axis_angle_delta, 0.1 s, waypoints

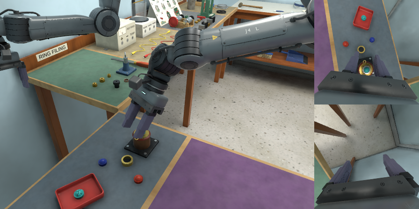R 479 -460 98, 13 10 -99, 99 -12 12, 94. L 450 30 95, 49 -23 -84, -36 -93 4, 45. Base. Camera 855 318 515, -73 -39 -57, -47 88 1

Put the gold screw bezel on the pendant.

right position: 0.0 0.0 0.0
left position: 3.0 0.2 -1.0; rotation: 0.20 0.80 0.56 17.5
base: 0.0 0.0 0.0
